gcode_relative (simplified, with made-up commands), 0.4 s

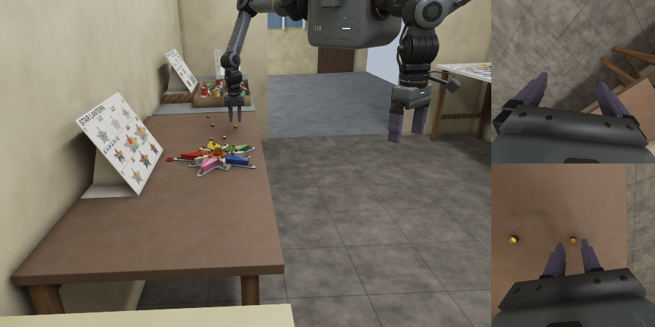R 169 -536 48, 0 0 -100, -74 67 0, 32. L 300 450 244, 0 0 -100, 100 0 0, 94. Base. Camera 1136 923 545, -53 -75 -39, -81 58 -4

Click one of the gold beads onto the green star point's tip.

T1 G91 G1 X1.4 Y0.6 Z-25.3
